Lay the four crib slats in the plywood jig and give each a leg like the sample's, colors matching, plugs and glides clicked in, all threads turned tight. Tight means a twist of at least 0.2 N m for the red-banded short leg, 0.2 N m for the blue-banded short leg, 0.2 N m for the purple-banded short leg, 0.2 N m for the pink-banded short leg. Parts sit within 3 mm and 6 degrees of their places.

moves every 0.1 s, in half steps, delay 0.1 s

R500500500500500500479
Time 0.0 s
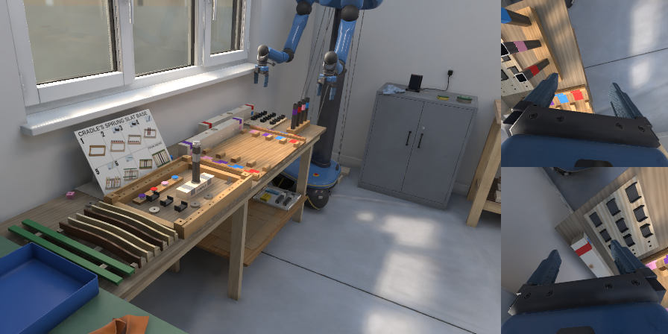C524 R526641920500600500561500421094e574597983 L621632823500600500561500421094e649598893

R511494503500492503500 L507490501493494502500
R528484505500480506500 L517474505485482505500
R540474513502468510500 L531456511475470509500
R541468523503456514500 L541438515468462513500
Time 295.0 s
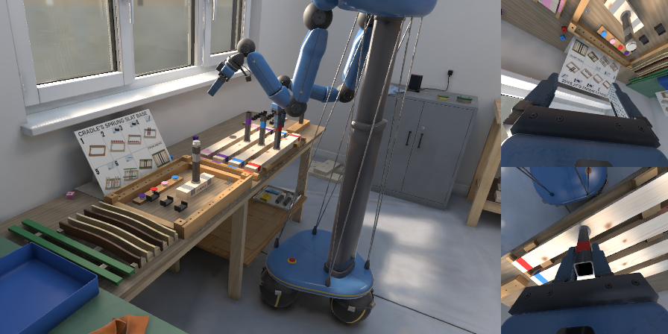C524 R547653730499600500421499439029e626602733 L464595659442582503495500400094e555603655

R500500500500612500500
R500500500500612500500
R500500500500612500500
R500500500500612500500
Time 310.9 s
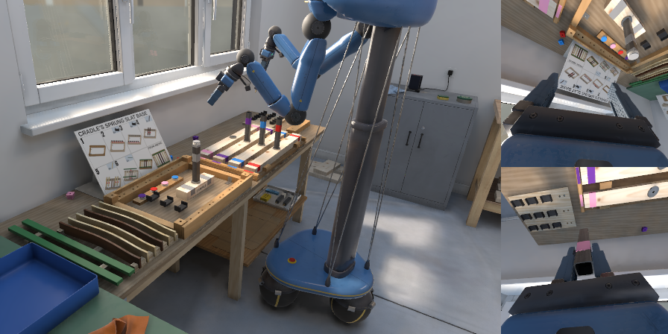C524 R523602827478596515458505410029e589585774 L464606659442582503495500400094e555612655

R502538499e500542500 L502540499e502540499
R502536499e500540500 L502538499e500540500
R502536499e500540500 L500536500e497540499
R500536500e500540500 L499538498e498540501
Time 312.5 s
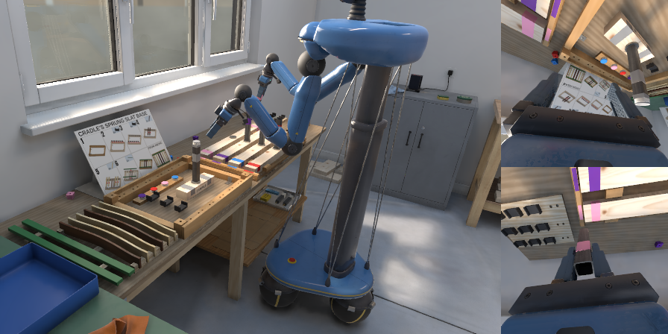C524 R523638827478596515458505410029e589622774 L464641659442582503495500400094e556648655

R500510500e498518501 L502510499e491520501
L502502499
hold
hold
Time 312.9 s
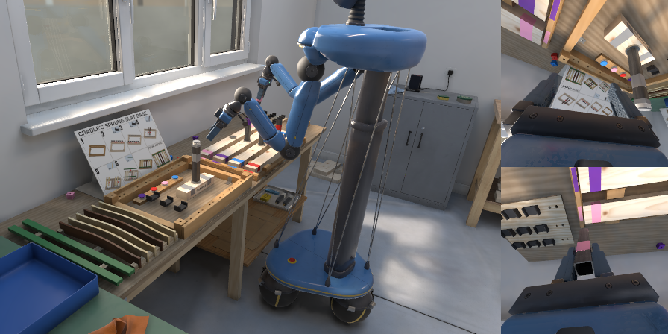C524 R523641827478596515458505410029e589626775 L464645659442582503495500400094e554653655

hold
hold
R485502483502486496500
R469504463505470492500
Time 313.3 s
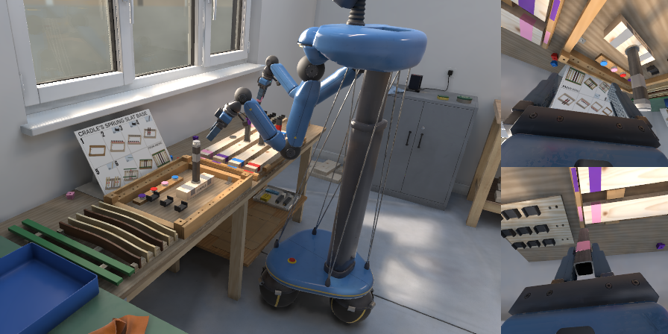C524 R523641827478596515458505410029e589626775 L464645659442582503495500400094e555653655

R450504439507454489500
R435506418508440486500
R430508406507432484500
R429506405505430485500
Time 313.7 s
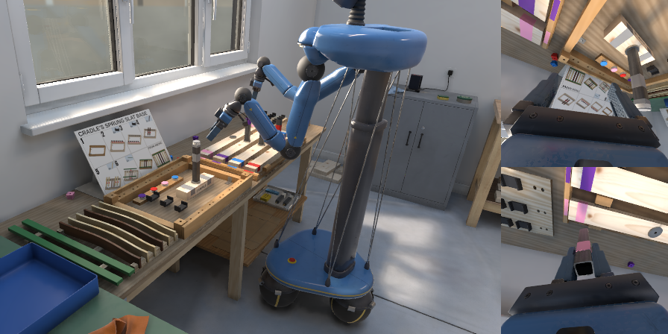C524 R511643812482598512498512401029e583624769 L464645659442582503495500400094e555653655

R433502403505430485500
R436500401502428485500
R441496398501428486500
R445492396499428487500
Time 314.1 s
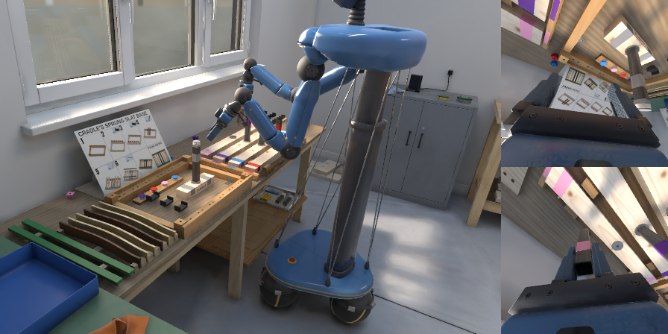C524 R496643790489599507552512415029e572617760 L464645659442582503495500400094e555653655

R456490396499430487500
R469488402497434488500
R485494420496448489500
R497502444495464491500
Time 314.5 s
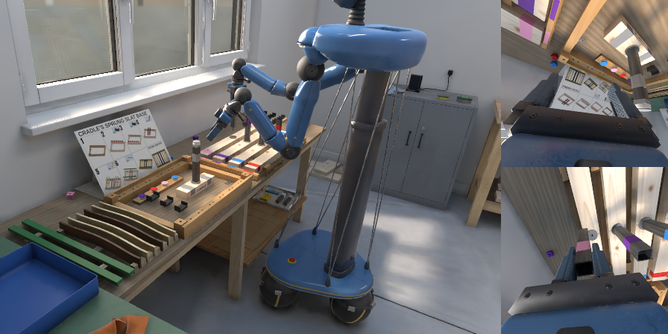C524 R487642768497600502588503452029e563609751 L464645659442582503495500400094e555653655

R500514469496480498500
R501522490
R501516497500498500500
hold
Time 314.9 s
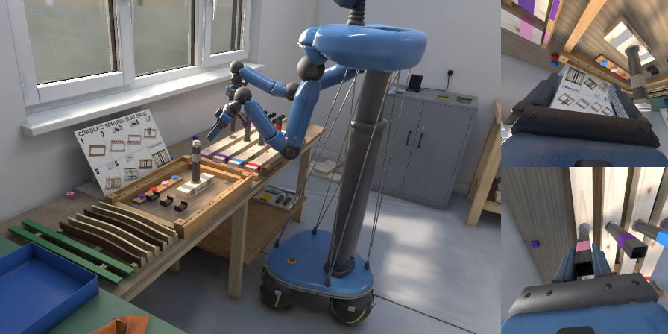C524 R487645762500600500593500464029e563609748 L464645659442582503495500400094e555653655

hold
hold
hold
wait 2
R503502501
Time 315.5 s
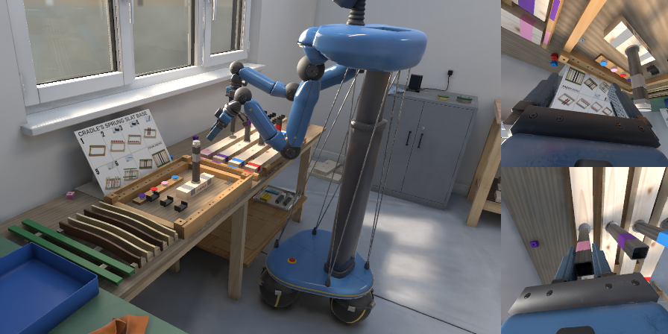C524 R487646762500600500593500464029e563609747 L464645659442582503495500400094e555653655

R504506502
R504508502
R503510501
R500512500
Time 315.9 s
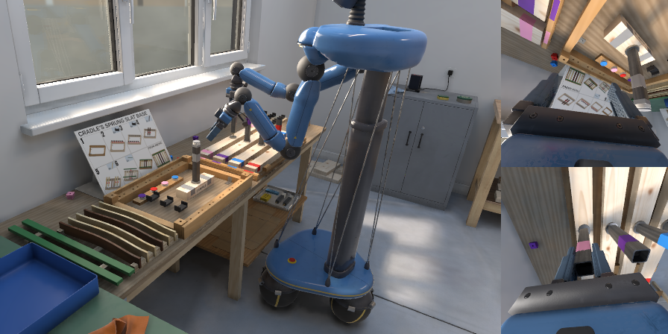C524 R487647762500600500593500464029e563610748 L464645659442582503495500400094e555653655

R500514500
R500514500
R502512499
hold
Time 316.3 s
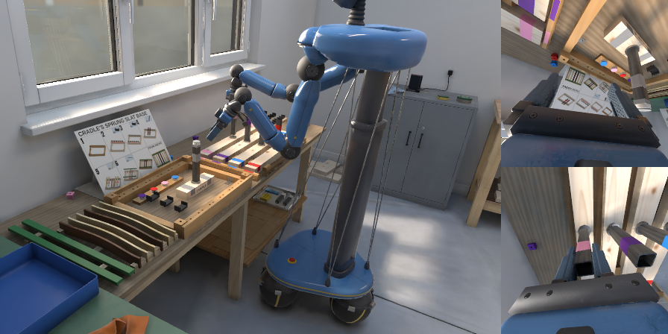C524 R487650762500600500593500464029e564611748 L464645659442582503495500400094e555653655

hold
hold
R500500500
R500496500
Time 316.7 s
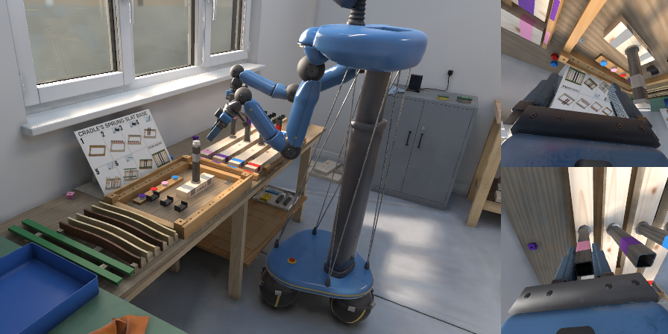C524 R487650762499600500593501464029e564611747 L464645659442582503495500400094e555653655

R502494499
hold
hold
R502500499
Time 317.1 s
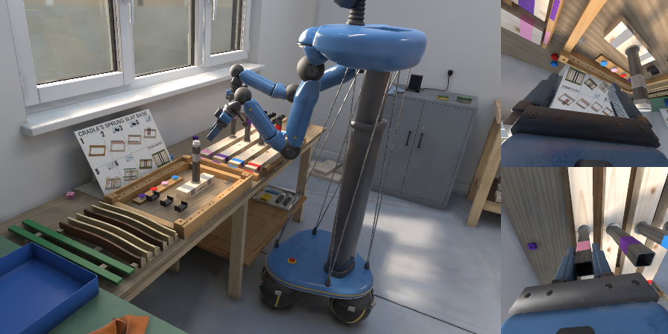C524 R488649762500600500593500464029e564611747 L464645659442582503495500400094e555653655

R500506500
R500508500
R500508500
hold
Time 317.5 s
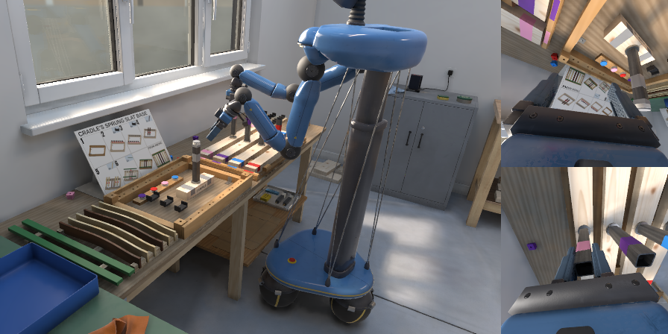C524 R488650762500600500593500464029e564611747 L464645659442582503495500400094e555653655

hold
hold
R500500500
R500496500
R500494500
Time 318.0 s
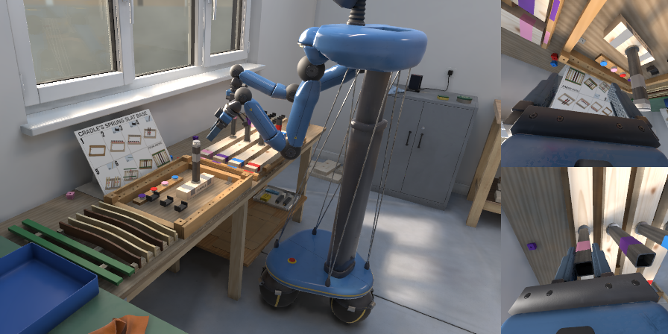C524 R488650762500600500593500464029e564611747 L464645659442582503495500400094e555653655

R500494500
hold
R500500500
R500506500
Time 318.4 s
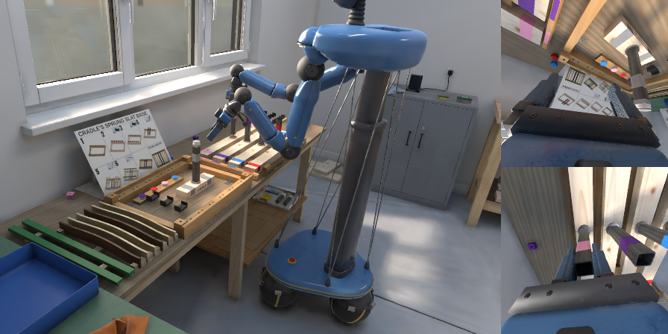C524 R487649762500600500593500464029e564611747 L464645659442582503495500400094e555653655

R500508500
R500506500
hold
R502504499
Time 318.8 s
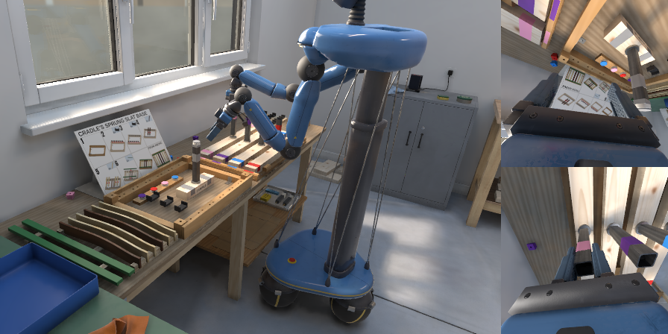C524 R487650762500600500593500464030e563610747 L464645659442582503495500400094e555653655

hold
R502504499500510500500
R500504500500550500500
R500504500500590500500
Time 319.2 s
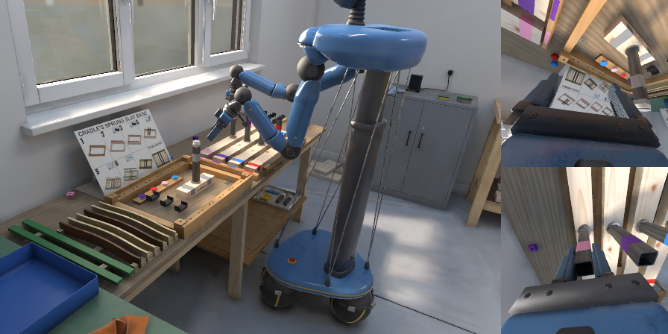C524 R487650762500600500590500456029e564611747 L464645659442582503495500400094e555653655

R502504499500608500500
R502504499500614500500
R500504500500616500500
R500504500500614500500
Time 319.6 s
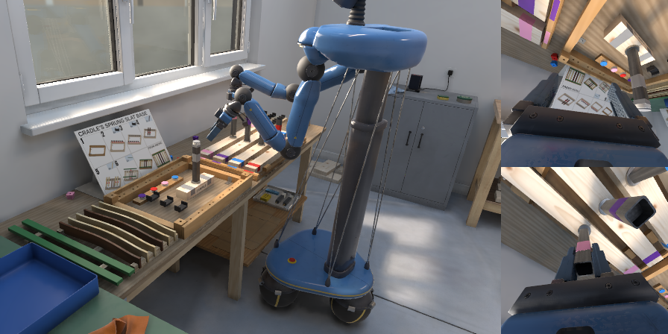C524 R487650762500600500540500408029e564611747 L464645659442582503495500400094e555653655

R502504499500614500500
R500504500500614500500
R500504500500614500500
R500504500500614500500
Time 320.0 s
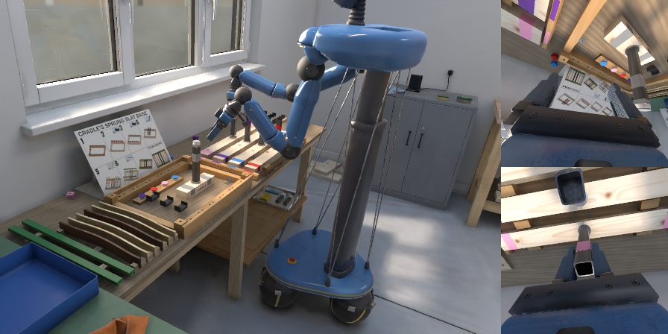C524 R487650762500600500447500415029e563610748 L464645659442582503495500400094e555653655

R500504500500614500500
R500504500500616500500
R500504500500616500500
R500506500500614500500
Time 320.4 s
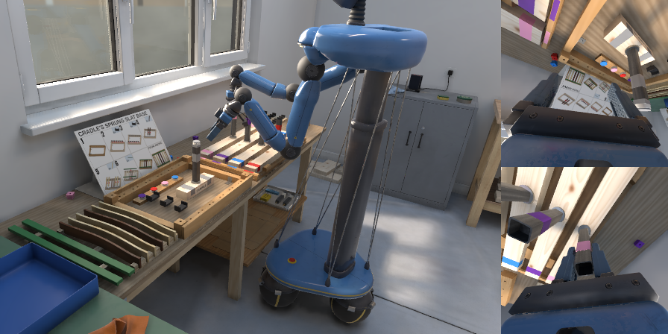C524 R487651762500600500401500486029e563610748 L464645659442582503495500400094e555653655

R500506500500614500500
R500506500500614500500
R500506500500614500500
R500506500500616500500
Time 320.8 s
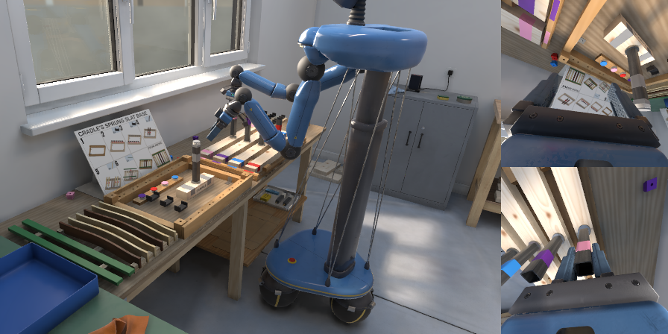C524 R487651762500600500418500558029e563610748 L464645659442582503495500400094e555653655

R500506500500616500500
R501506502500606500500
R500506500500566500500
R500504500500524500500
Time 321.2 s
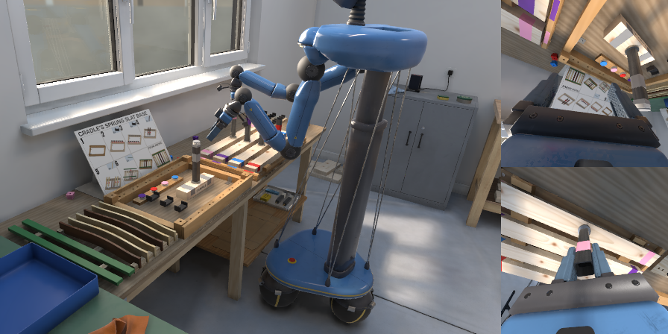C524 R487651762500600500494500600029e564611748 L464645659442582503495500400094e555653655

hold
hold
R500506500500500500514
hold
hold
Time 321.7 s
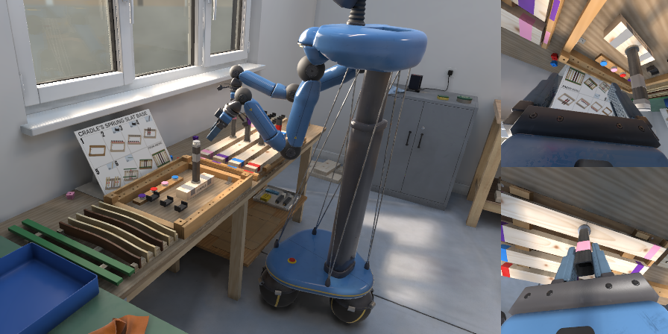C524 R487651762500600500499500600029e564611747 L464645659442582503495500400094e555653655

hold
R499502498500492500500
R500498500500454500500
R502498499500412500500
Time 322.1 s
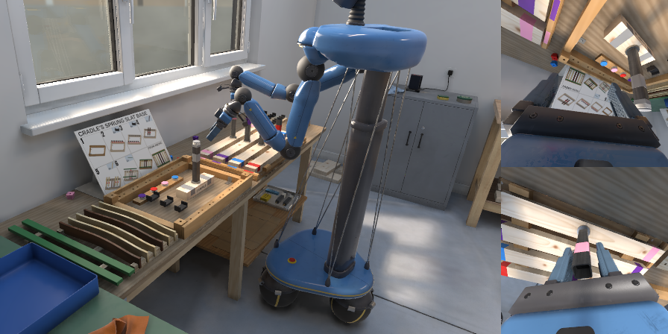C524 R487652762500600500492500600043e564611748 L464645659442582503495500400094e555653655

R502500499500392500500
R500500500500388500500
R500500500500388500500
R500500500500388500500
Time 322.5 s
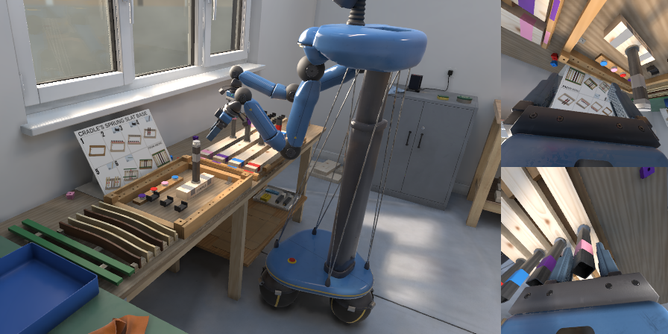C524 R487651762500600500422500562043e564611747 L464645659442582503495500400094e555653655

R500500500500388500500
R500498500500388500500
R501498502500388500500
R500500500500388500500
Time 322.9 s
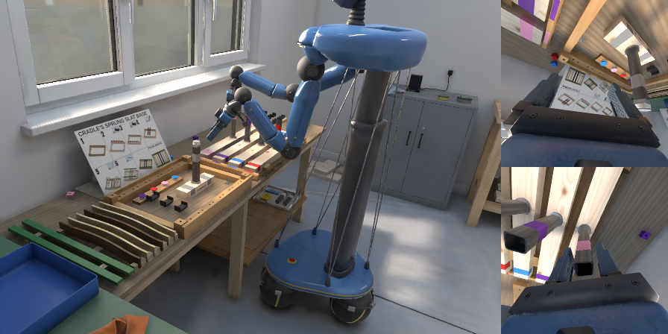C524 R487651762500600500402500481043e564611747 L464645659442582503495500400094e555653655

R500500500500390500500
R502500499500390500500
R502500499500388500500
R500500500500388500500
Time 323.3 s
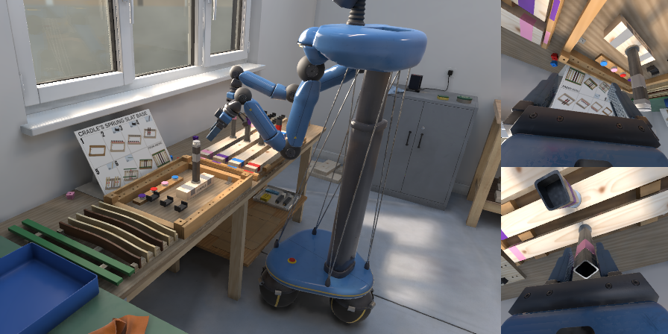C524 R487652762500600500449500414043e564611747 L464645659442582503495500400094e555653655

R500498500500388500500
R500498500500388500500
R500500500500388500500
R500500500500388500500
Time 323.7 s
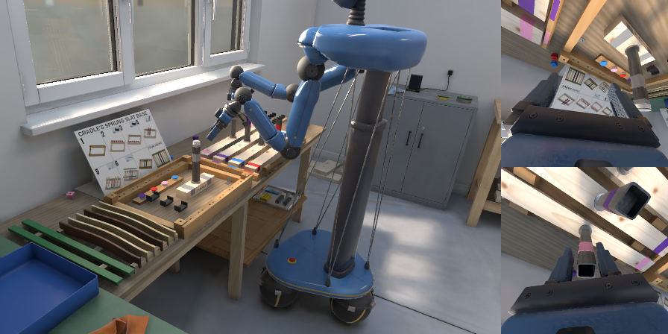C524 R487651762500600500532500405043e564611748 L464645659442582503495500400094e555653655

R500498500500388500500
R502498499500388500500
R502500499500388500500
R500500500500396500500
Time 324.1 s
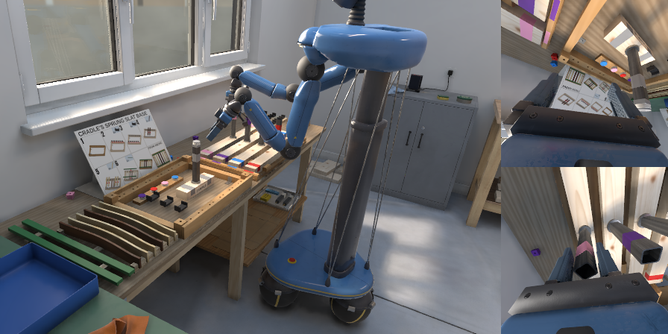C524 R487651762500600500588500453043e564611748 L464645659442582503495500400094e555653655

R500500500500436500500
hold
hold
R500498500500500500500
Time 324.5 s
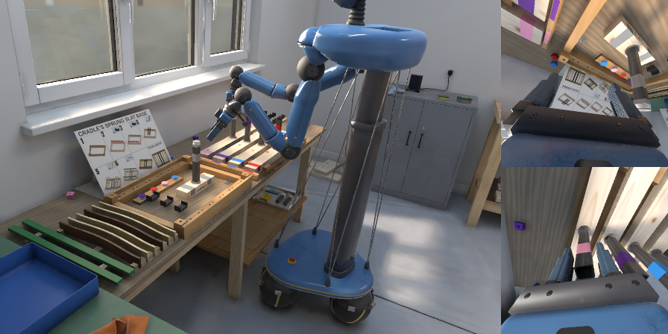C524 R487652762500600500600500501043e564611748 L464645659442582503495500400094e555653655

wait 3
R502498499
R501496497500500500460
R501498497500500500460
R501498497500500500460
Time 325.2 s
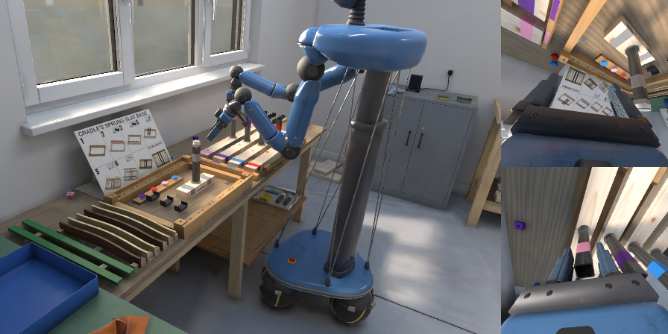C524 R487651762500600500600500501043e564611747 L464645659442582503495500400094e555653655

hold
R500500500
R500500500500500500470
R500500500501508502500
